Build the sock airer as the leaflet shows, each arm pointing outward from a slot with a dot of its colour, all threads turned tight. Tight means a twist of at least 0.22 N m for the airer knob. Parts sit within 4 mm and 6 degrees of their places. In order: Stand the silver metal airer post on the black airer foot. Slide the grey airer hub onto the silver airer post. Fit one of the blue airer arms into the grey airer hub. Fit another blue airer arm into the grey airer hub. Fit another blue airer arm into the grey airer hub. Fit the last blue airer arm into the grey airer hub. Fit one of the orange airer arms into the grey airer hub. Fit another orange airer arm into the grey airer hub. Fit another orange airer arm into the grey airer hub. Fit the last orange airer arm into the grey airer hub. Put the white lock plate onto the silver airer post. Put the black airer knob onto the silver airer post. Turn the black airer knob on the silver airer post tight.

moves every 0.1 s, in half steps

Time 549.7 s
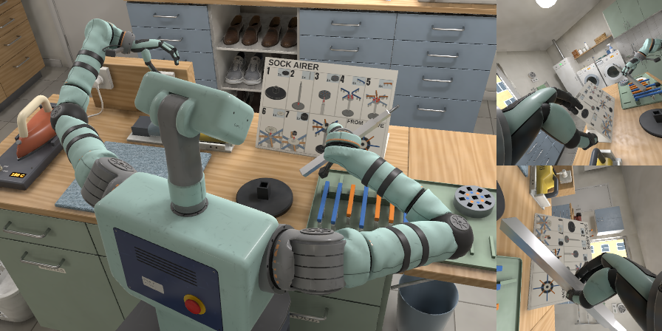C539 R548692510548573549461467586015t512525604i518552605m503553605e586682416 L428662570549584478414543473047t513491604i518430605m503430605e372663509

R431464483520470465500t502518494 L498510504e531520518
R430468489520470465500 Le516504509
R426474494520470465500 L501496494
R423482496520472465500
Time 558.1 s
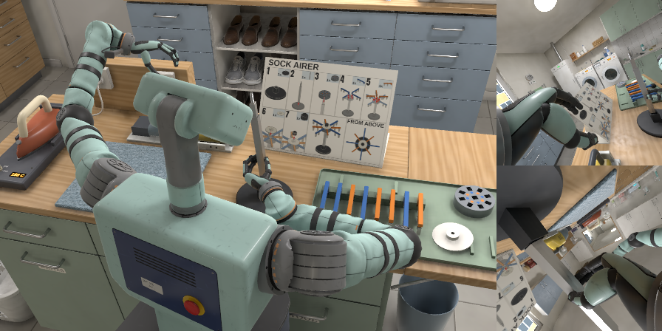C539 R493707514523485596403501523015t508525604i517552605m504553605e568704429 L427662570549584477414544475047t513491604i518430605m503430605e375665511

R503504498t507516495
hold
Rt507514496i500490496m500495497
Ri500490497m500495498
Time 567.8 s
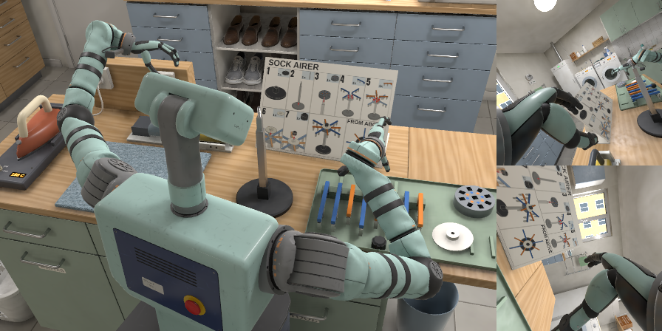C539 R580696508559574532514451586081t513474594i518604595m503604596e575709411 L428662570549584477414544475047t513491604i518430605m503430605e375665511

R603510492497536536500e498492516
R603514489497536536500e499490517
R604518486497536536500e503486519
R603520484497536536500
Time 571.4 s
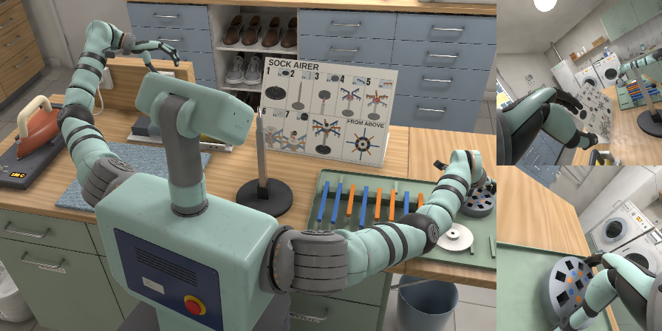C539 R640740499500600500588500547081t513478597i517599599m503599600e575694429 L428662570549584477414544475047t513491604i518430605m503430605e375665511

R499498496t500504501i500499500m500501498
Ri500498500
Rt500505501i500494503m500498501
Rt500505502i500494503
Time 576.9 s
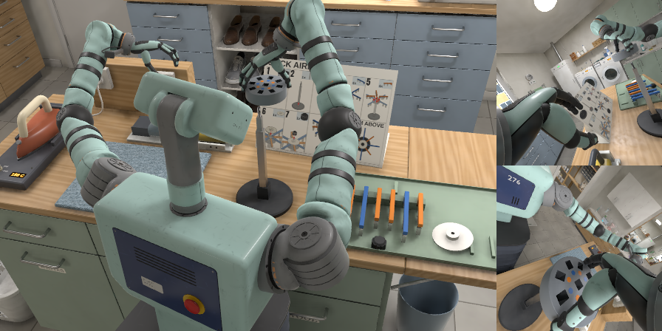C539 R497651516501600499400501493081t513485601i518596600m504595602e537646461 L427662570549584477414544475047t513491604i518430605m503430605e375665511

R458522494501478502500
R485524496501492502500e495512503
R499516496
hold
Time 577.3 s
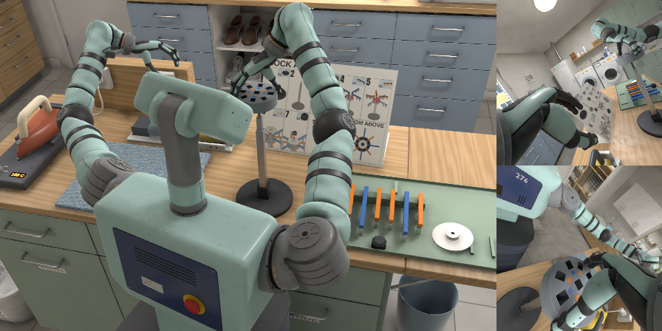C539 R494656516500600499401500486081t513485601i518596600m504595602e534648463 L428662570549584477414543475047t513491604i518430605m503430605e375665511

hold
hold
hold
R499496496
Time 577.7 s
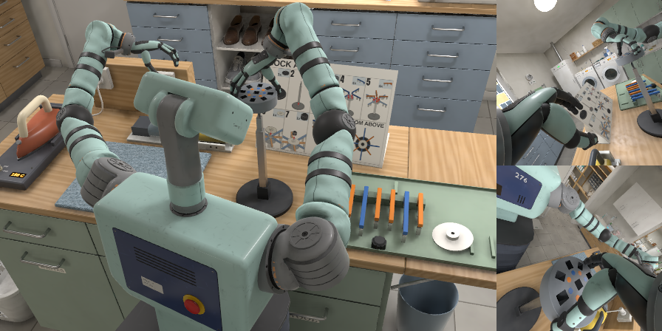C539 R493656516500600499401500486081t513485601i518596600m504595602e534648463 L427662570549584477414544475047t513491604i518430605m503430605e375665511

hold
hold
hold
Rt499520504i498475506
hold
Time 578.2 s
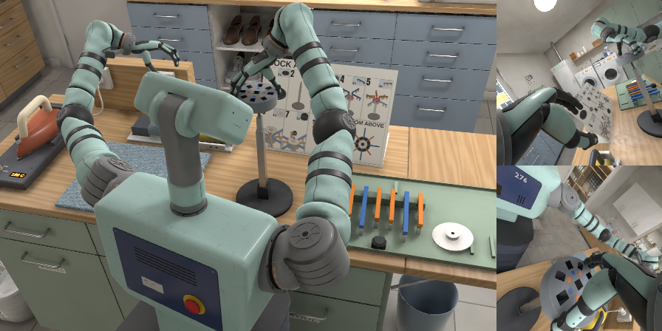C539 R493656516500600499401500486081t513484600i518596600m504595602e534648463 L428662570549584477414544475047t513491604i518430605m503430605e375665511

hold
hold
hold
R506496494t499519504i498477505m501490502
hold
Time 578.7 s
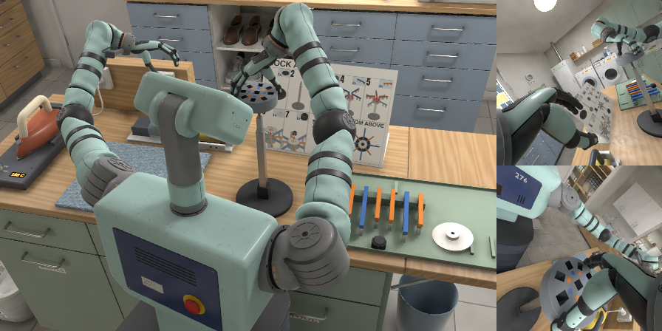C539 R494655516500600499401500486081t513484600i518595600m504595602e535648462 L428662570549584477414544475047t513491604i518430605m503430605e375665511

hold
hold
R504506492503498501500
R508516490504498502500
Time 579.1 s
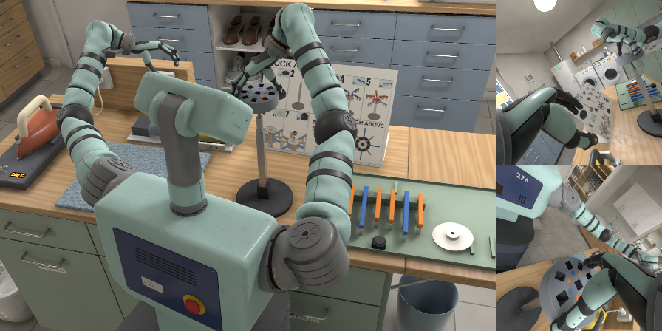C539 R494656516500600500401500485081t513484600i518595600m504595602e536649462 L427662570549584477414544475047t513491604i518430605m503430605e375665511

R507526493
R503530493
R501530494498500501500t499522505i499475505m501489502
R499526496t499523505i499474505
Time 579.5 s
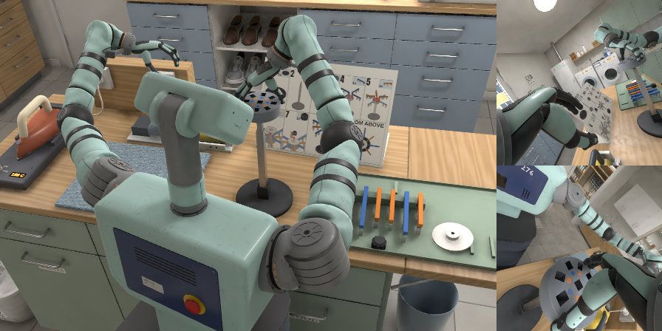C539 R495663515499600501401499485081t513483600i518595601m504594602e539656462 L428662570549584477414543475047t513491604i518430605m503430605e375665511

R499522496
R501516494i498475505
R502518496
R503528498
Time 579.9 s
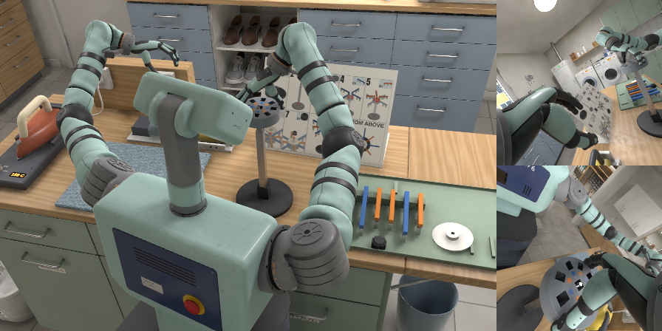C539 R495667515498600501401498485081t512483600i518594601m504594602e539660462 L427662570549584477414544475047t513491604i518430605m503430605e375665511

R503538501t501533505i499480505m500491501e508522497
R502528499e509514496
R502524496
R500520493t501530504m500489501
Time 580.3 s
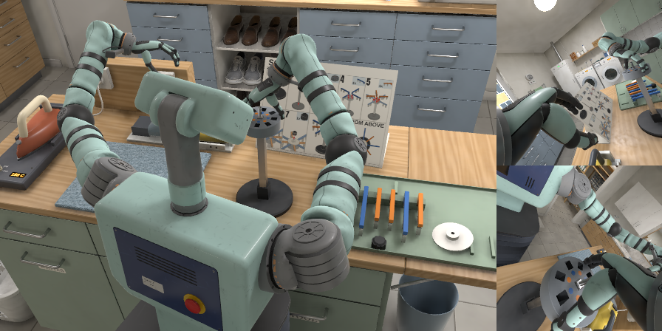C539 R495675516499600500401499485081t513485601i518596600m503596601e541665462 L428662571549584477414543475047t513491604i518430605m503430605e375665511

Rt501527505
R501500494
Rt499525504
Rt499524504i499478506m501489502
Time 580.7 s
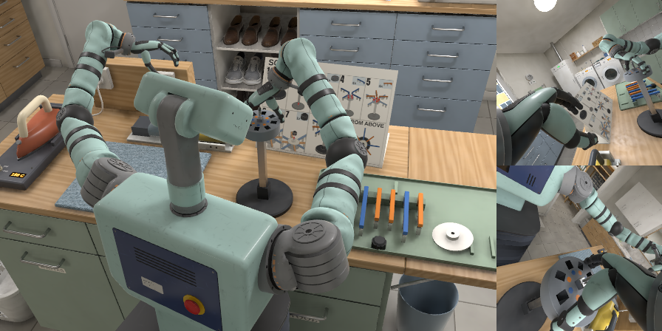C539 R495676515499600500401499485081t513485601i518597600m503596601e542666461 L427662570549584477414544475047t513491604i518430605m503430605e375665511

R501498497t499518504i499484505m501492502
Rt500506502i500495502m500497501
R501496497t500499500i500501500m500500499
Rt500499499i500501499m500501499
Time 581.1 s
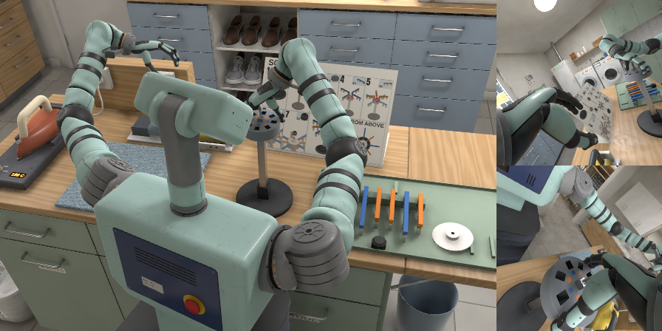C539 R495676515499600500401499485081t513483600i518598599m503597601e541666461 L428662570549584477414544475047t513491604i518430605m503430605e375665511

R501494494t500499499i500501498m500502498
R501488494t500499499i500502498m500503498
R502482496t500496498i500506496m500506496
R502472496t501493495m500506496
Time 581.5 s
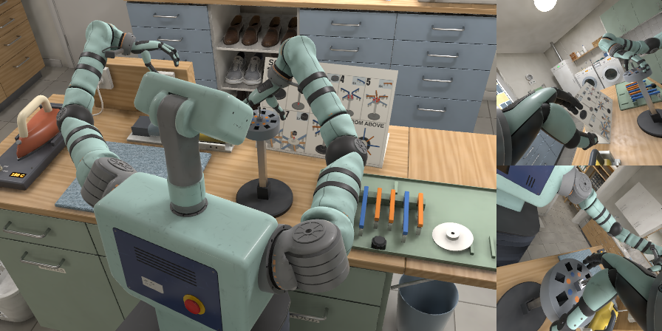C539 R495674515499600500401499485081t513481599i518601597m503600598e541665461 L428662570549584477414544475047t513491604i518430605m503430605e375665511

R499462496t499495496i500502499m500503498
R499462496
R502466496t500499499
R502478496
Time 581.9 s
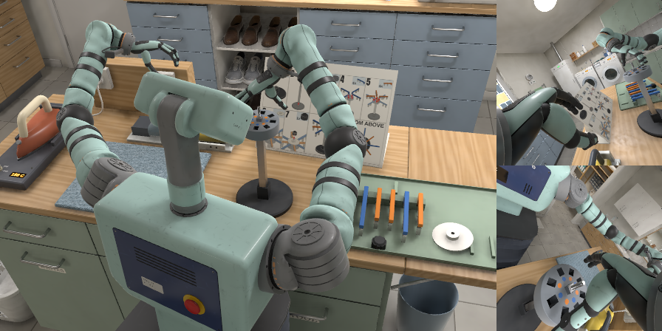C539 R495667515499600500401499485081t512476595i518603595m503604596e541658462 L427662570549584477414544475047t513491604i518430605m503430605e375665511

hold
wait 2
Rt500501501
Rt500503503i500496503m501498502
Rt501507505i501491506m501494505
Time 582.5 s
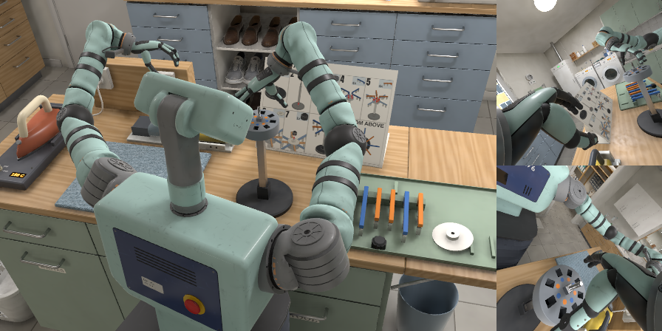C539 R495666515499600500401499485081t513476596i518602596m503603597e540658462 L428662570549584477414544475047t513491604i518430605m503430605e375665511

Rt500511506i502489507m502489507
Rt500511506i502490506m501488507
Rt500508504
Ri500496502
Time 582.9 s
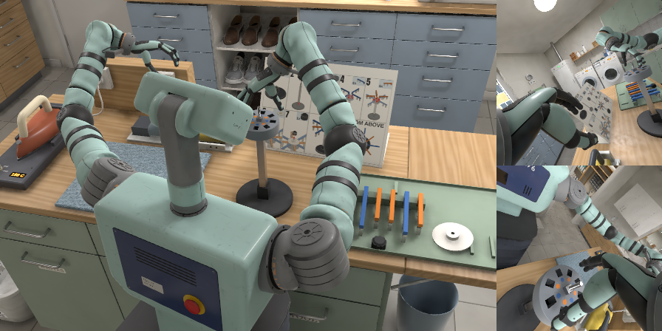C539 R495666515499600500401499485081t513488603i520591604m505591605e540658462 L428662570549584477414544475047t513491604i518430605m503430605e375665511

Rt500502501
hold
R502488496t500506501i500495501m500494500
R504470495t500511501i500489501m500489500
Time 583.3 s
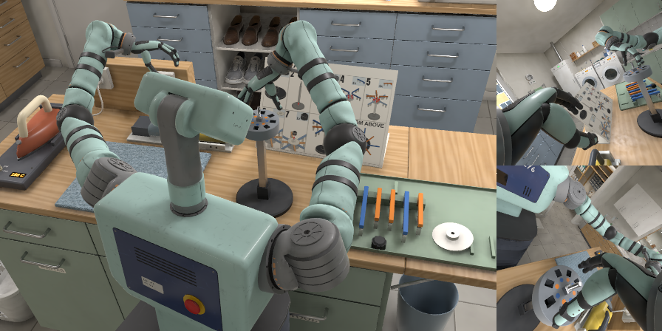C539 R495665515499600500401499485081t513492604i520585605m505586605e540657462 L428662570549584477414544475047t513491604i518430605m503430605e375665511

R520454494502502499500t500513501i500487500m500488500
R545444489500506500500i500489500m501488500
R573456487500508500500t500507500i500489500m501488500
R597488486500512500500i500488500m500488500
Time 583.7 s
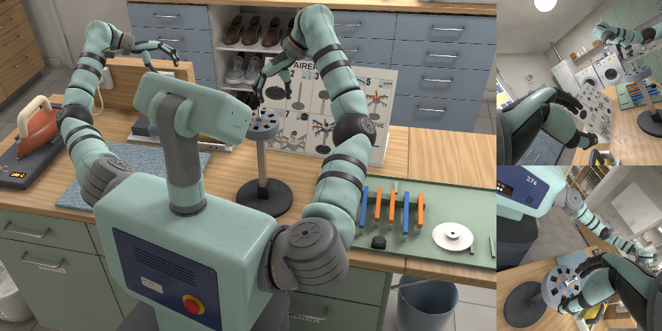C539 R507656514499600501400499490053t513505606i520570605m506570605e545649459 L427662570549584477414544475047t513491604i518430605m503430605e375665511

R601528486500516500500t499502498i500488500m500488500
R589564486500516500500t499507500i500488500m500488500
R574586489499514498500t500512500i500495500m500495500e547578476
R561596491499514498500t500511500i500495500m500495500
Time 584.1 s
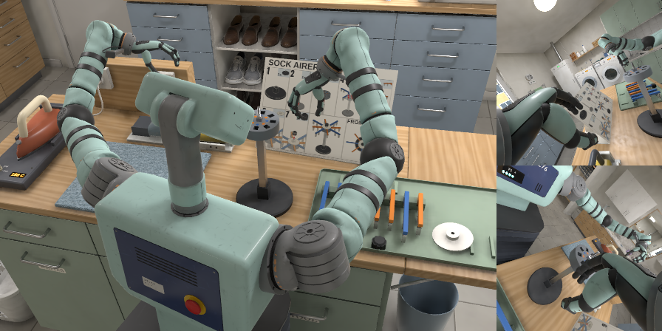C539 R526671512499600501400499502033t513513605i520558605m506559605e559661453 L428662570549584477414543475047t513491604i518430605m503430605e375665511

R554602491499514498500t500511500m500497500
R549604491500514500500t500502499i500496499m500497499
R548606492500514500500t501513497i499492498m500492497
R548606492499514498500t500504500i500501500m500499500e503580472
